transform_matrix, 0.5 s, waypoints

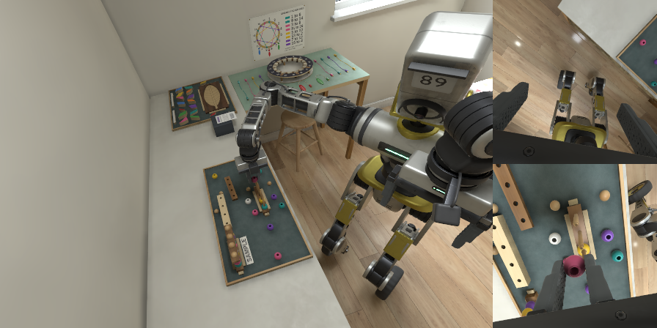R 363 -377 156, 1 0 -100, -89 45 -1, 24. L 381 130 467, 0 0 -100, 0 -100 0, 110. Base. Camera 719 132 891, -38 -58 -72, -73 66 -15
right matrix: -0.454 -0.891 0.010 0.363 -0.891 0.454 -0.001 -0.377 -0.004 -0.010 -1.000 0.156; gripper: 0.024
left matrix: 1.000 0.000 0.000 0.381 0.000 -1.000 -0.001 0.130 0.000 0.001 -1.000 0.467; gripper: 0.110
base: 0.000 0.000 0.000

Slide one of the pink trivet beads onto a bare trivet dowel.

right matrix: -0.455 -0.891 0.001 0.350 -0.891 0.455 -0.001 -0.378 0.001 -0.001 -1.000 0.156; gripper: 0.018
left matrix: 1.000 0.000 0.001 0.382 0.000 -1.000 -0.001 0.130 0.001 0.001 -1.000 0.467
